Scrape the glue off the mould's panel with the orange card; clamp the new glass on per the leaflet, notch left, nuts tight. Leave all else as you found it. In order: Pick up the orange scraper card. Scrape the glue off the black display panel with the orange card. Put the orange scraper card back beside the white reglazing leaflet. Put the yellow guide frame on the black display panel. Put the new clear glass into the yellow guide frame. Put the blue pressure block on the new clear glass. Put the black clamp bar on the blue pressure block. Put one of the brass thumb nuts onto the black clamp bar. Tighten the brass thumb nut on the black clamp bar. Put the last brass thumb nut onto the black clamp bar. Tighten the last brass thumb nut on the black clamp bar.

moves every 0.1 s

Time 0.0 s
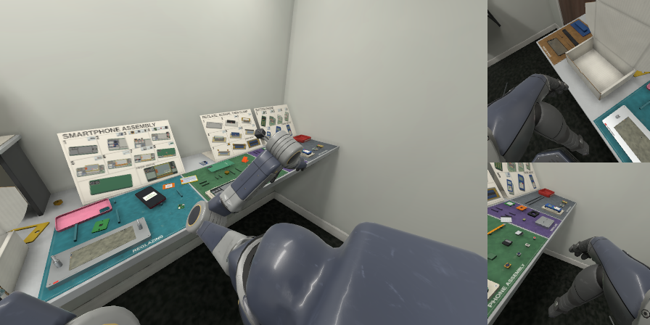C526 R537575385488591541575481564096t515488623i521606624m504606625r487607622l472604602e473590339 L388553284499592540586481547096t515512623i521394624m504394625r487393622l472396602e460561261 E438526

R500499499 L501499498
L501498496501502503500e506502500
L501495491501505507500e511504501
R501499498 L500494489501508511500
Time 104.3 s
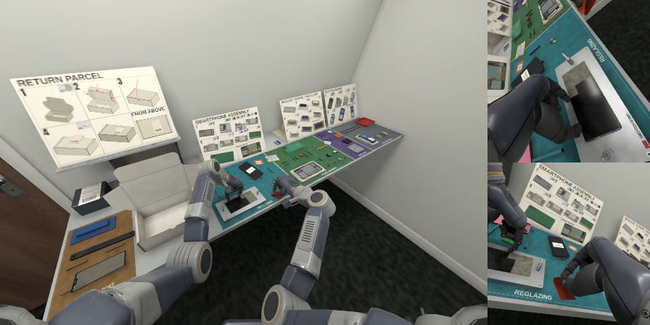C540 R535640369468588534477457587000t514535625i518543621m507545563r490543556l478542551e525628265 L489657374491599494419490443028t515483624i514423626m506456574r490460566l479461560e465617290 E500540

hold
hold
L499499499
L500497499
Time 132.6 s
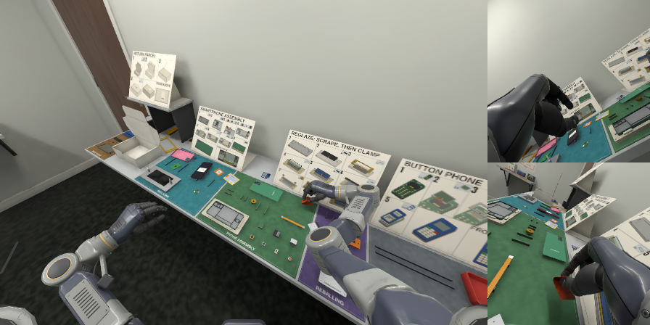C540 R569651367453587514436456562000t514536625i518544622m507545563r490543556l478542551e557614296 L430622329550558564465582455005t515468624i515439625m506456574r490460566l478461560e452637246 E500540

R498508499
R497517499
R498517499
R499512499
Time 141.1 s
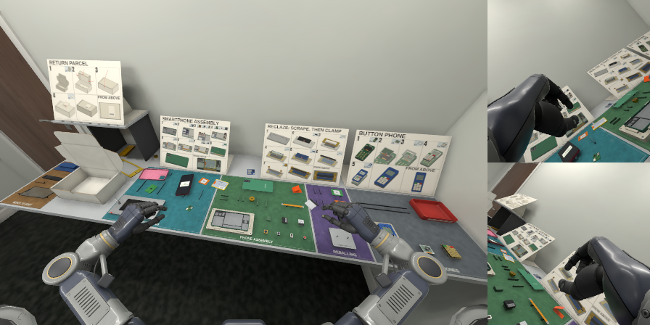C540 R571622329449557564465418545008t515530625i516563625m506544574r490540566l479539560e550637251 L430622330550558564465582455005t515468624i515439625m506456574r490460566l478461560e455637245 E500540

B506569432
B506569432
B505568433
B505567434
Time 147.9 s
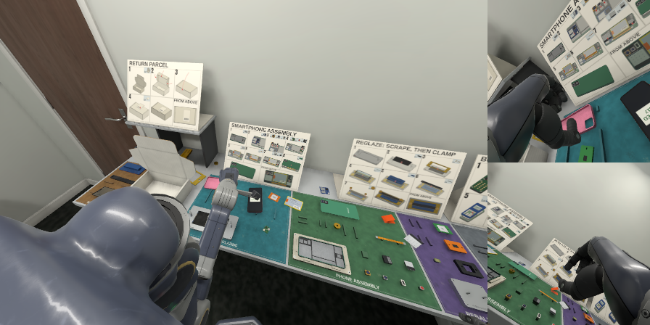C540 R618622260503557582502418557008t515530625i516563625m506544574r490540566l479539560e549637214 L487636377490590542493542409019t517477607i517429607m506457574r490460566l479461559e464637266 E540540

L490509512494483502500
L489509512494483501500
L489508512494483500500
L489508512494483500500
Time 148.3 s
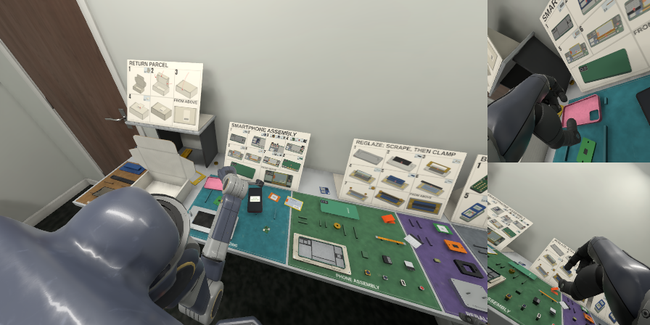C540 R618622260503557582502418557008t515530625i516563625m506544574r490540566l479539560e549637214 L482640382480593530517533407019t517477607i517429607m506457574r490460566l479461559e472637276 E540540

L490509512493483499500
L489509512493483499500
L489508512494483499500
L489508512494483498500
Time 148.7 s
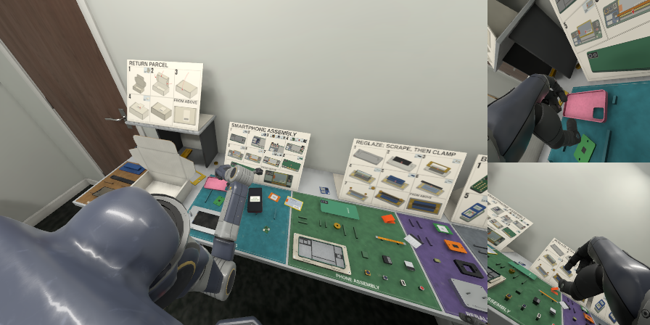C540 R618622260503557582502418557008t515530625i516563625m506544574r490540566l479539560e548637214 L478644387476596514541523412019t517477607i517429607m506457574r490460566l479461559e480635287 E540540

L489508512494484497500
L489508512495484497500
L490508511495484497500
L490507510495484497500
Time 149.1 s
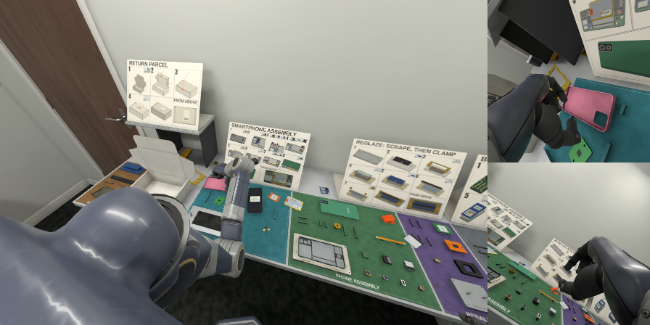C540 R618622260503557582502418557008t515530625i516563625m506544574r490540566l479539560e548637213 L473648392479598500563514423019t517477607i517429607m506457574r490460566l479461559e487630298 E540540

L490506510496485497500
L490506510496486497500
L490506509496486496500
L491505508497486496500
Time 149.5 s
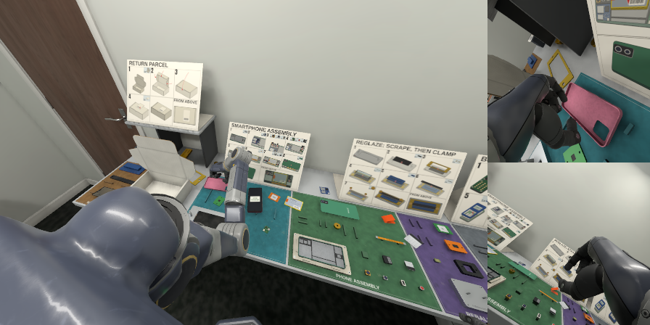C540 R618622260503557582502418557008t515530625i516563625m506544574r490540566l479539560e548637213 L469651396485598490579505439019t517477607i517429607m506457574r490460566l479461559e491624308 E540540

L492504508497487496500
L493503506498490497500
L495502504499493498500
hold
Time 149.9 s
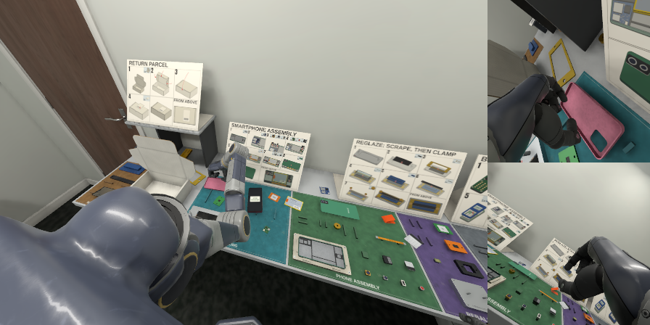C540 R618622260503557582502418557008t515530625i516563625m506544574r490540566l479539560e548637213 L467653399491598485587500450019t517477607i517429607m506457574r490460566l479461559e492619315 E540540

L499499499500499499500
hold
L500499499500500500500
hold
L498500500
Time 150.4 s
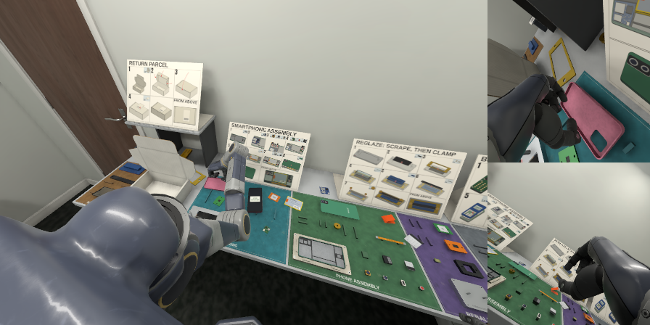C540 R618622260503557582502418557008t515530625i516563625m506544574r490540566l479539560e548637213 L467652399491598485587500450019t517477607i517429607m506457574r490460566l479461559e492619316 E540540

L490501504
L481502508500499500500
L476503509
L476503510500499500500
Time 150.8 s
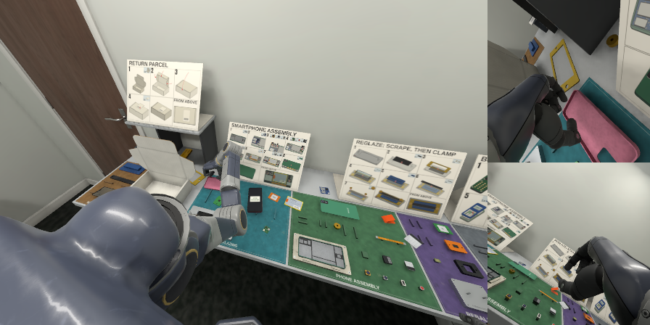C540 R618622260503557582502418557008t515530625i516563625m506544574r490540566l479539560e548637213 L459654402491598484587500451019t517477607i517429607m506457574r490460566l479461559e489617319 E540540

L477502510
L478502509501499500500
L478502508501499500500
L479502507
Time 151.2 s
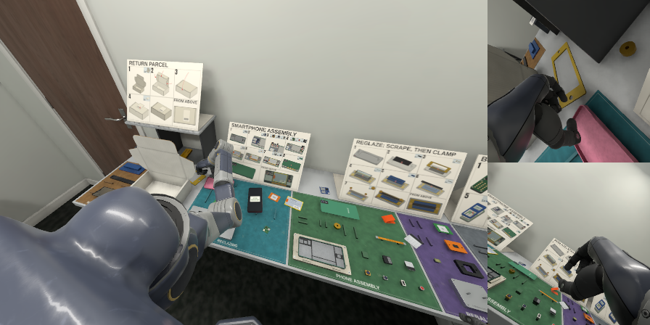C540 R618622260503557582502418557008t515530625i516563625m506544574r490540566l479539560e548637213 L450655407492598485588500453019t517477607i517429607m506457574r490460566l479461559e485615323 E540540

L481502505
L484502503
L485502503
L484503503
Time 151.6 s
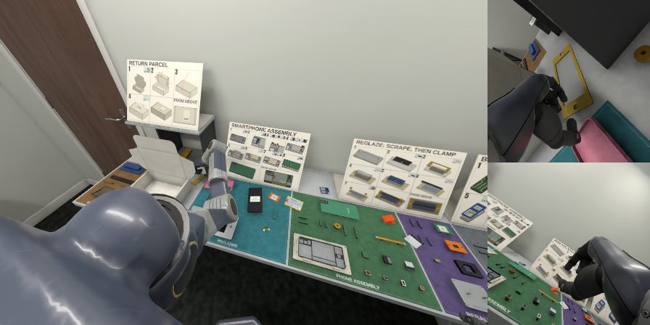C540 R618622260503557582502418557008t515530625i516563625m506544574r490540566l479539560e548637213 L442656409492598485588500453019t517477607i517429607m506457574r490460566l479461559e482613326 E540540

L484502503
L485502502
L491501501
hold
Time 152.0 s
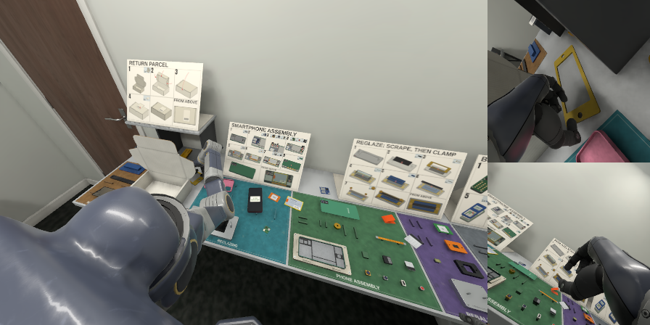C540 R618622260503557582502418557008t515530625i516563625m506544574r490540566l479539560e549637213 L437658410492598485588500453019t517477607i517429607m506457574r490460566l479461559e479612327 E540540

hold
hold
hold
L499505498
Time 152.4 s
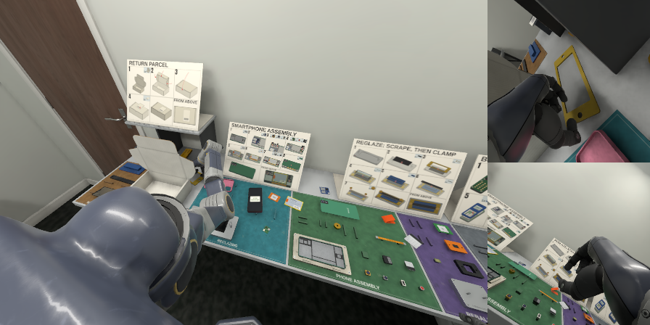C540 R618622260503557582502418557008t515530625i516563625m506544574r490540566l479539560e548637213 L437658410492599485588500452019t517477607i517429607m506457574r490460566l479461559e479612327 E540540

L499512498500499500500
L500514498
L500512498
L500510498
